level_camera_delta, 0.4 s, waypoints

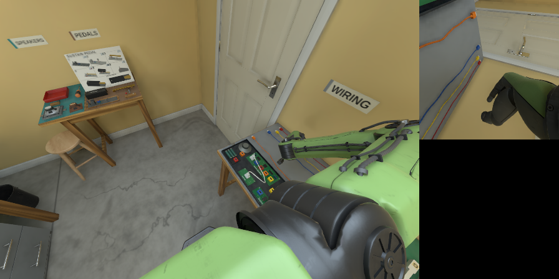R 483 574 426, 90 43 3, -7 9 99, 14, tips 15 27 124, 15 67 125, 6 43 74, -10 40 66. Base. Head -29 52. Camera 725, 0 78 62, 100 0 0

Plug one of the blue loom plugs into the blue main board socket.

R530500440513555494499t501500500i499500500m500500500r500500500 B500500500 E503499
